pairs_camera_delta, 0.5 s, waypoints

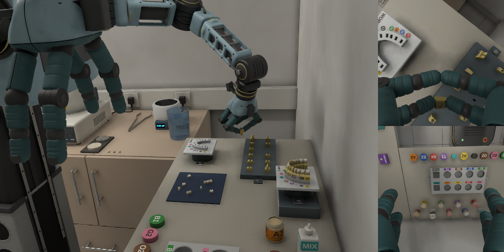R -118 -4 355, 8 93 36, 23 -37 90, 112, tips 19 -66 131, 19 66 131, -19 66 131, -19 -66 131. L 150 13 1050, -8 76 65, 90 -22 37, 0, tips 19 7 108, 19 -7 108, -19 -14 108, -19 14 108. Base. Camera 489, -8 -93 -36

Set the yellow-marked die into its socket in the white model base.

R: position x=+0 y=+0 z=+0 rotation rx=-0.1 ry=+0.0 rz=+0.0 thumb thumb_x=+0 thumb_y=+0 thumb_z=+0 index index_x=+0 index_y=+0 index_z=+0 middle middle_x=+0 middle_y=+0 middle_z=+0 ring ring_x=+0 ring_y=+0 ring_z=+0 | L: position x=-86 y=+10 z=-7 rotation rx=-2.2 ry=-28.3 rz=-10.6 thumb thumb_x=+0 thumb_y=-1 thumb_z=+0 index index_x=+0 index_y=+1 index_z=-1 middle middle_x=+0 middle_y=+2 middle_z=-1 ring ring_x=+0 ring_y=-1 ring_z=-1 | base forward=+0 left=+0 turn_left=+0.0
